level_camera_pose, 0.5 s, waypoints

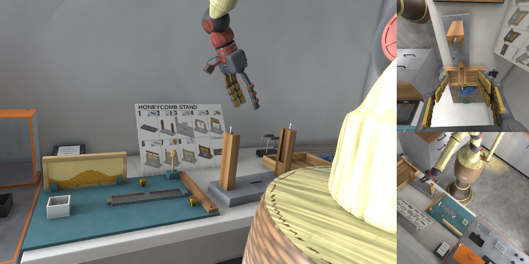R 170 95 865, 47 85 23, -45 0 89, 76. Base. Camera 1272, 2 24 97, 100 -7 0
R543524466547585523455500589076 B500500500

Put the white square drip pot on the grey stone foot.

R496535447501600500458501591076
